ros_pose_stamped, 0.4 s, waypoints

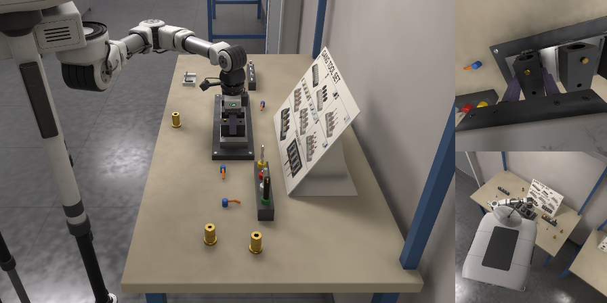R 623 -80 933, 1 0 -100, 43 91 0, 40. Base. Camera 141 -1068 1610, 35 74 -57, 90 -43 0
pose: {position: {x: 0.6231, y: -0.0797, z: 0.9334}, orientation: {x: 0.218, y: 0.976, z: 0.000, w: 0.005}}
gripper: {position: 0.0399}
base: {forward: 0.0000, left: 0.0000, turn_left: 0.000}

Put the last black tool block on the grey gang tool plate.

pose: {position: {x: 0.6231, y: -0.0797, z: 0.9324}, orientation: {x: 0.218, y: 0.976, z: 0.000, w: 0.005}}
gripper: {position: 0.0559}
